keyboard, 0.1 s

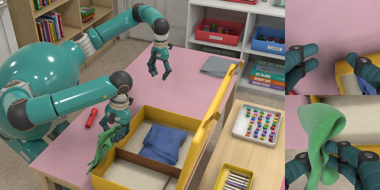R -102 772 846, -13 99 6, 88 14 -46, 3, tips 0 -25 144, 12 -4 143, -12 -4 144. L 65 799 1291, -1 100 0, 72 1 -70, 39, tips 0 28 146, 12 -28 147, -12 -27 146. Base. Camera 978, -1 58 82, 100 1 0

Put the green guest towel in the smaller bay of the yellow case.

R> d8 f5 s4 x3 L> x1
